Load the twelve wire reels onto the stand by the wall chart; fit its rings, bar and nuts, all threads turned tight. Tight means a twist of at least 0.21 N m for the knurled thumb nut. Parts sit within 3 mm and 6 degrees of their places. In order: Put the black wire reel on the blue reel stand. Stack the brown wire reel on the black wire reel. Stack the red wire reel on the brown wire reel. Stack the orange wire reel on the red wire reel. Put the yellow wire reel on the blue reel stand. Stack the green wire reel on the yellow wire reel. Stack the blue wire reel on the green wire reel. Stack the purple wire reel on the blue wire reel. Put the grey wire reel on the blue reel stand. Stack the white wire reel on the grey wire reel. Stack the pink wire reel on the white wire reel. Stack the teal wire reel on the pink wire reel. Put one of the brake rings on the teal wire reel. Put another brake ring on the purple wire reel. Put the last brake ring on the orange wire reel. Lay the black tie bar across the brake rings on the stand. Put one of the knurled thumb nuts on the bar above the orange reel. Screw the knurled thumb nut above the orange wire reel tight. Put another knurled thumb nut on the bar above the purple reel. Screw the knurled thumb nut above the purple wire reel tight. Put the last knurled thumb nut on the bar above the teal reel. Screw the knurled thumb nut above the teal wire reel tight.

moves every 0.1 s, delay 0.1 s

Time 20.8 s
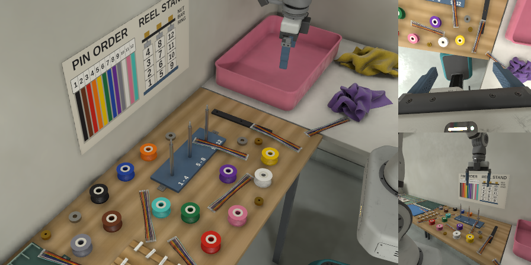C542 R561682539499600501533500595110e629596482

hold
B497500498
B488500493
B475500485
B464501476
B456501468
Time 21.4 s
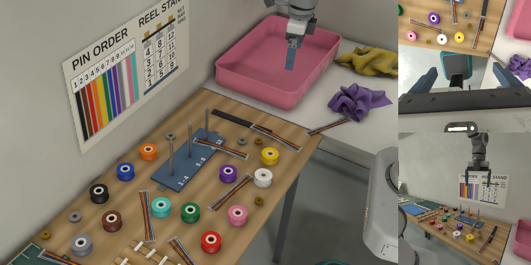C542 R573682537499600501535500594110e637596479

B451501463
R500501501 B449501460
B451502458
B457501460
R499500501 B467501466
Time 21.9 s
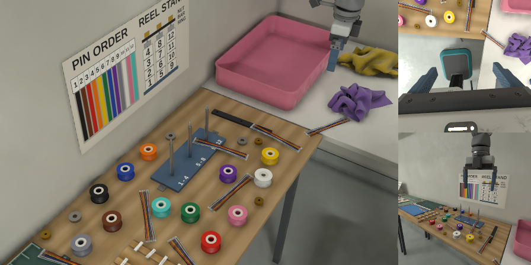C542 R600682536499600501542500591110e661596472

B479502474
B491502485
R498501500 B499503498
B503503512
B504503528
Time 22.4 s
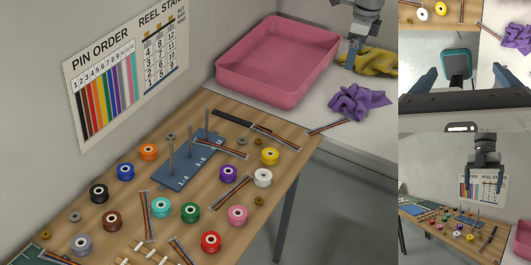C542 R607682538499600501545500589110e666596471

R500500500 B506504546
R499500499 B508504563
B509504575
R499500499 B510504585
B512506593
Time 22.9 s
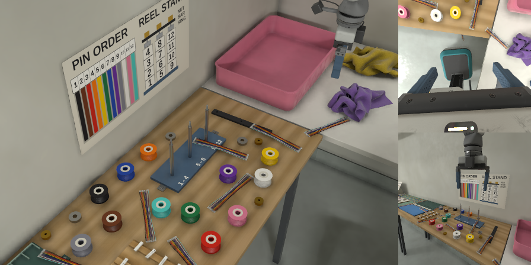C542 R591682525499600500531500595110e660596469

R499500499 B513507600
B512506604
B511507606
B515512601
B514511593
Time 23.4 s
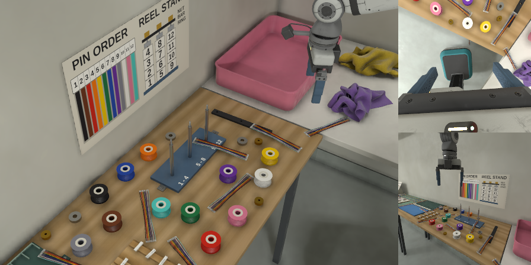C542 R567682493499600500500500600110e650596461

B512508589
B514512583
B514515569
B509511559
R504498508 B508512555
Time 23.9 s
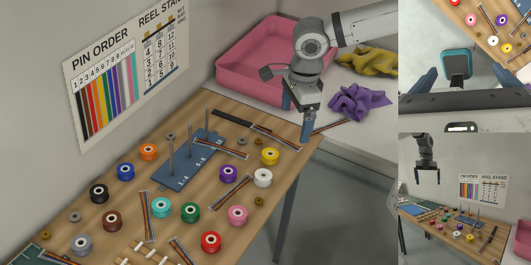C542 R555682461499600500473500596110e643596453

R501499502 B507516539
B504515531
B502515524
hold
R499501499 B504517503
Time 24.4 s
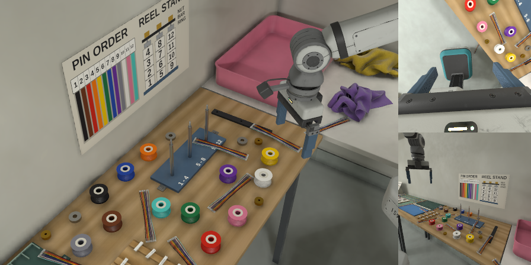C542 R552682451499600500465500594110e641596450

B510517502
R500500501 B518517497
R498501498 B525516486
B531515482
B536514482
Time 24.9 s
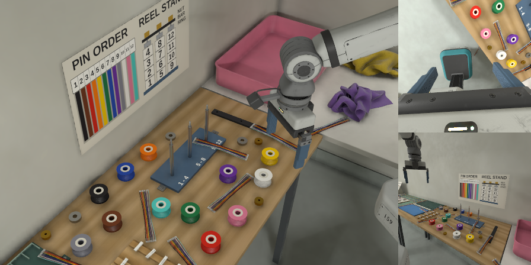C542 R541682442499600500461500592110e632596445

B541513481
B546513481
B550512481
B552511481
B554511480
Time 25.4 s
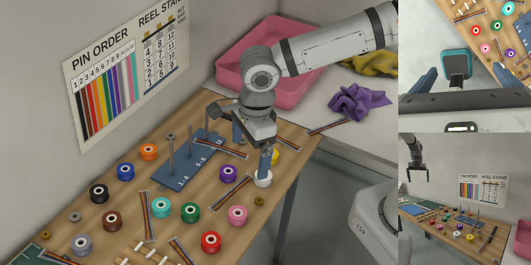C542 R519682433499600500461500592110e610596436

B555510480
B554509480
B552508480
B549508479
B546507479
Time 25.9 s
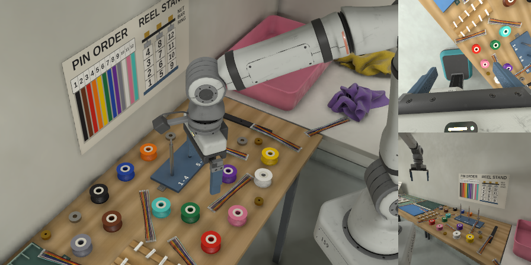C542 R497682423499600500461500592110e586596425

B542507479
B537506479
R501499501 B530506479
B523505479
B517505479
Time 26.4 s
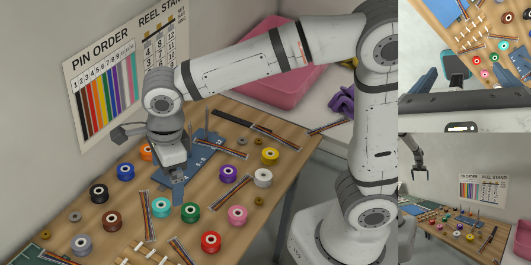C542 R481682417499600500461500592110e570596419

B509505479
hold
R502499500
hold
hold
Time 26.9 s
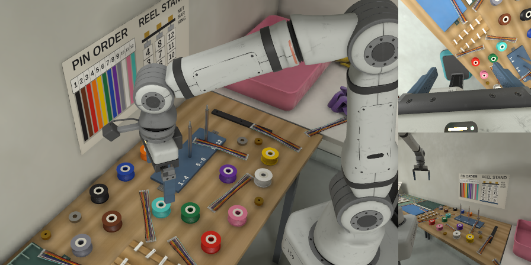C542 R479682419499600500464500593110e568596418

hold
hold
hold
hold
hold
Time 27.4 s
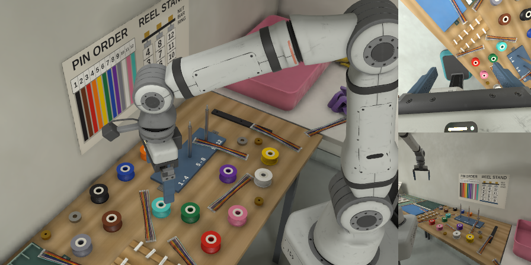C542 R479682419499600500464500593110e568596418

R496505505500502500460 B500500500
R491512512500504501500
R483523521499508502500
R478531529499510502500
R475535533499512503500
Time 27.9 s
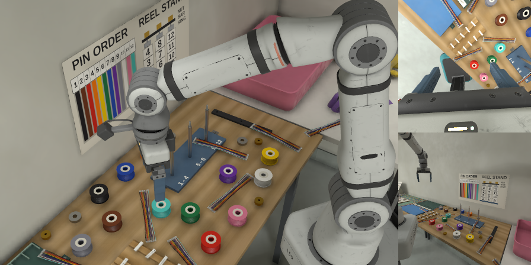C542 R473690426497600499473500596090e560597420

R473537534500512503500
R473537534500513503500
R474537535500513503500
R473537535500513503500
R474537534500512503500
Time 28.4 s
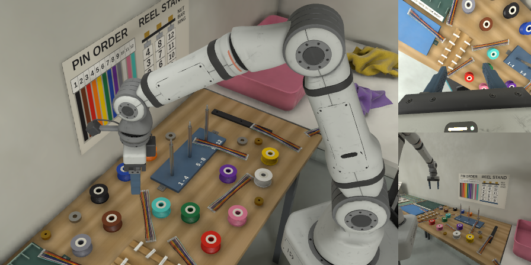C542 R460709443493600499495500600070e543604427

R473536533500512503500
R474536534501512504500
R473536534501512504500
R474536534501513503500
R473536534501513503500
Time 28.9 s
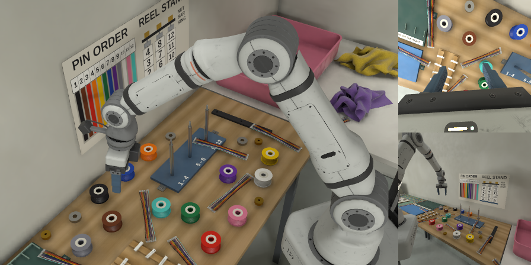C542 R447727461488599502516500599070e526616437

R474537534501512503500
R474536534501512503500
R474536534501512503500
R473536534501513503500
R474537533502512503500
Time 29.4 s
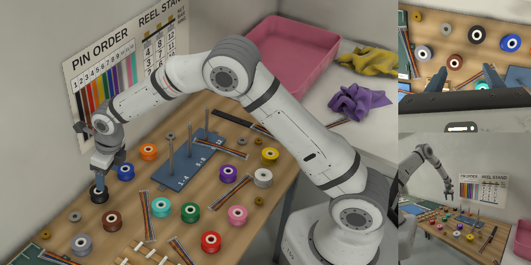C542 R433745478485599506537500593070e512633447

R475536533502512503500
R477535530502511503500
R483531521501510503500
R491526511501508502500
R496516504
